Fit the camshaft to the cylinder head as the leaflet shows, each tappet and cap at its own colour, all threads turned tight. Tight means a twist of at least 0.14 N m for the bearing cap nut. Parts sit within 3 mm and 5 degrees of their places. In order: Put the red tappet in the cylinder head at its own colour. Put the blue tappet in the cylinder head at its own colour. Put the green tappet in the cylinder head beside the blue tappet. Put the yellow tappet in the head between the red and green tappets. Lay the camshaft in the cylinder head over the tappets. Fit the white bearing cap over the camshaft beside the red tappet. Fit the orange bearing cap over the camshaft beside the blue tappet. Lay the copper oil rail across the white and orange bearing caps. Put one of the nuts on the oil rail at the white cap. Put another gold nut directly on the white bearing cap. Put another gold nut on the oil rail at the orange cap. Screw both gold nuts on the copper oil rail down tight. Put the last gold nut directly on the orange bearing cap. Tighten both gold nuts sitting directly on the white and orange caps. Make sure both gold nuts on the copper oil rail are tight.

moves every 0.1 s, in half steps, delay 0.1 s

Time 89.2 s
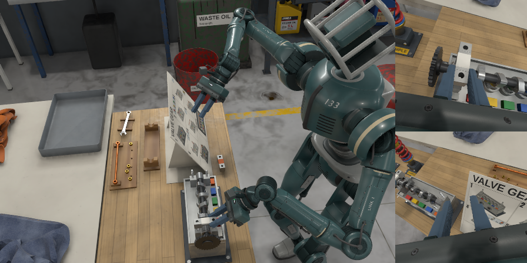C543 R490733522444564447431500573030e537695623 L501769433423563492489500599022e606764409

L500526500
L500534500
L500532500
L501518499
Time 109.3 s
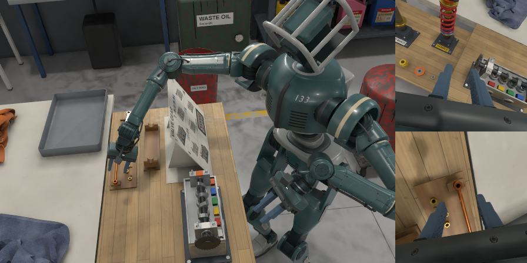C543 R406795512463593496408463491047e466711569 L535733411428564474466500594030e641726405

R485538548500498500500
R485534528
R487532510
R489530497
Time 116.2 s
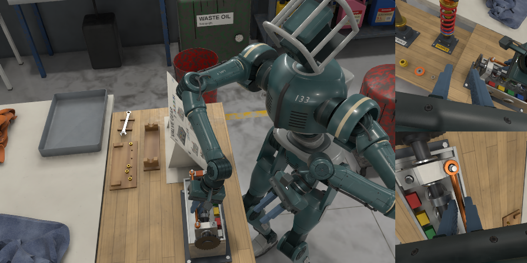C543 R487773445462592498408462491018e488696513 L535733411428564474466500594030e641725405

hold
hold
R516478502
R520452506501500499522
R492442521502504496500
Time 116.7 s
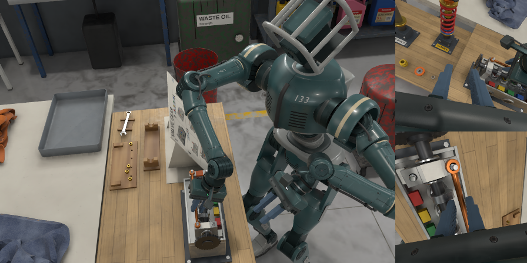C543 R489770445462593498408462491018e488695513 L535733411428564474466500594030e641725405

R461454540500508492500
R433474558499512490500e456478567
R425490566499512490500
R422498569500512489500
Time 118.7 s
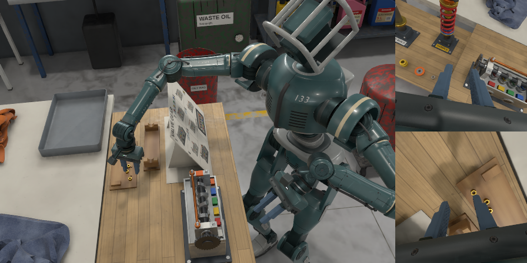C543 R420794509498600501404498529040e466713562 L535733411428564474466500594030e642725405

R473548523499506496500
R484526512
R496510504500502500500
R500500500
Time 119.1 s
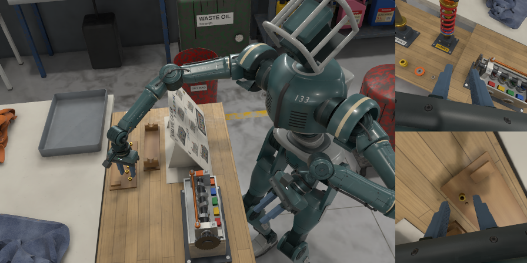C543 R416801512500600500405500532040e466718560 L535733411428564474466500594030e642725405

hold
hold
hold
R501520504500504500482
R503538509500508500500
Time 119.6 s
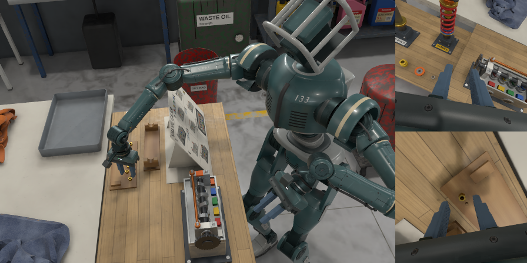C543 R416801512500600500405500533039e466718560 L535733411428564474466500594030e642725405

R501546507
R499538501
R500524500
hold
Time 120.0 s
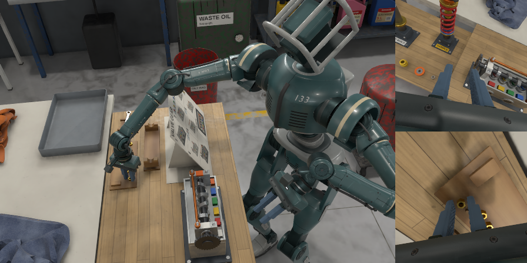C543 R416810513500600500407500536022e467723558 L535733411428564474466500594030e642725405

hold
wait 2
R500500500500502500478
hold
hold
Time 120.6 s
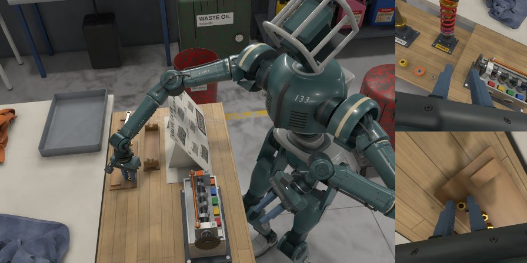C543 R416811513500600500407500536021e467724558 L535733411428564474466500594030e642725405

hold
hold
hold
R500484500
R504468496500498500500
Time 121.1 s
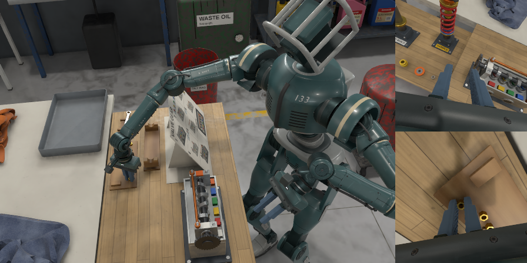C543 R417810513500600500407500536012e467723559 L535733411428564474466500594030e642725405

R526462472500490500500e494468503
R549464448500480500500e497462494
R563462432500476500500
R566460430500474500500
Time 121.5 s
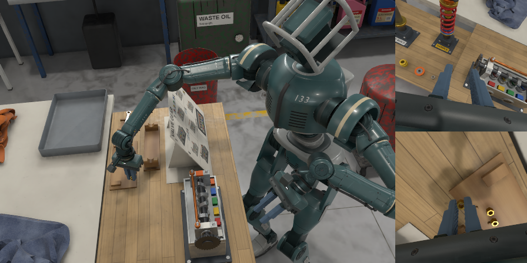C543 R423802505499600500404499527012e466716558 L535733411428564474466500594030e641725405

R566462430500474500500
R566462430500474500500
R566462430501476499500
R563460430500476497500
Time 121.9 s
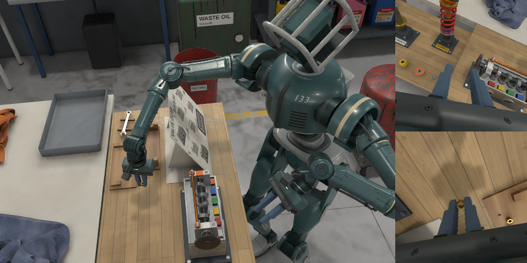C543 R437794490499600500400499508012e467711552 L535733411428564474466500594030e641725405

R564462428499474499500
R566462430500474500500
R566462430500474500500
R566462430500476500500
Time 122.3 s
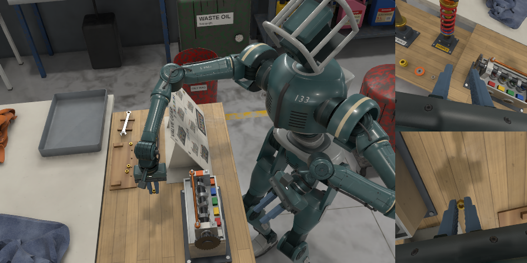C543 R449787476500600500400500491012e469708544 L535733411428564474466500594030e641725405

R564462431500476500500e524478441
R563462430500476500500
R566462430500474500500
R566462430499474499500
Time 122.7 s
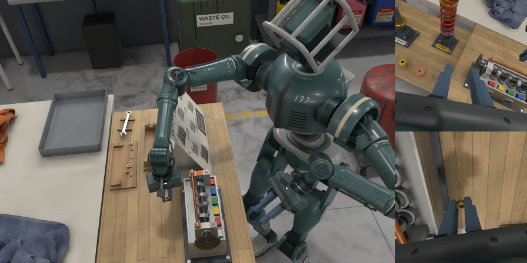C543 R465777458500600500404500471012e475703528 L535733411428564474466500594030e641725405

R566462430499476499500
R564462428500476500500
R563462430500476500500
R561464434500476500500
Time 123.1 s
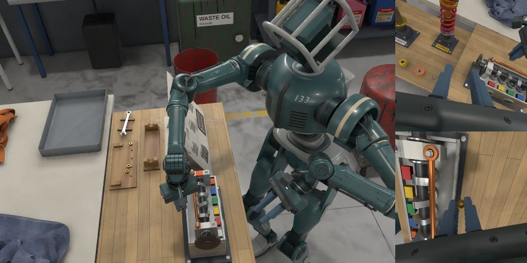C543 R479769443500600500412500453012e485702514 L535733411428564474466500594030e641725405

R552470445500480500500
R539478457499484501500
R520488478
hold
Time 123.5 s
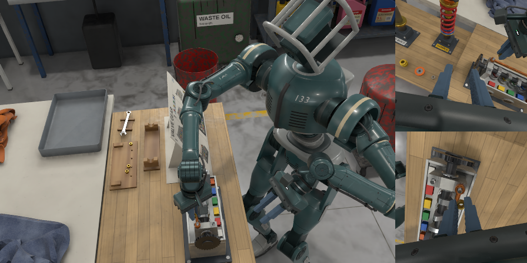C543 R488763432500600500418500442012e493702507 L535733411428564474466500594030e641725405

hold
hold
R500500500
hold
R500502500
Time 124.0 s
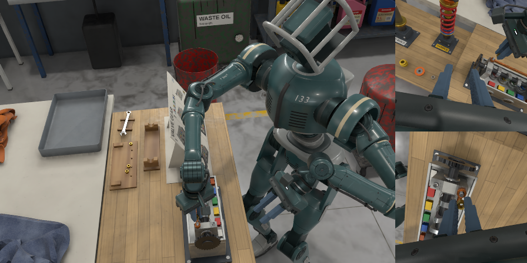C543 R489763432499600500419499442012e494702506 L535733411428564474466500594030e641725405

R502516496501500499500
R503530492
R503534494
R501528499
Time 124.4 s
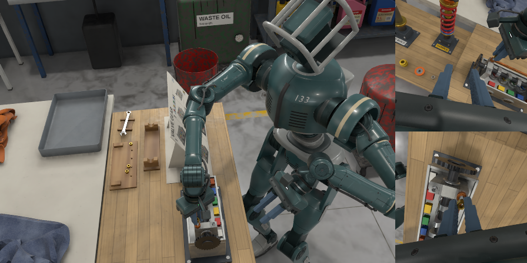C543 R489768431500600500419500442012e495705504 L535733411428564474466500594030e641725405

R500516500
hold
hold
R500502500
R500496500
